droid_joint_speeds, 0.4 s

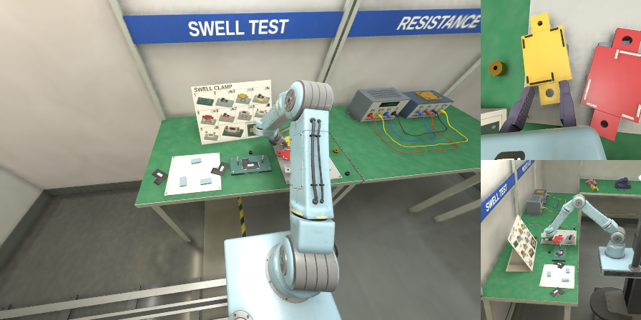R joints 11 48 13 100 -94 65 -61, 615 -152 27, 12 -69 -71, -99 -17 0, 43. Torso joints 458. Base. Head -8 50. Camera 17 174 635, 64 -9 -76, -13 -99 0

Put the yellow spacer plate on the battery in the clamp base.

[-0.01, 0.03, -0.01, -0.03, 0.00, 0.00, 0.00, 0.65, 0.000, 0.000, 0.000, 0.000, 0.00, 0.00]
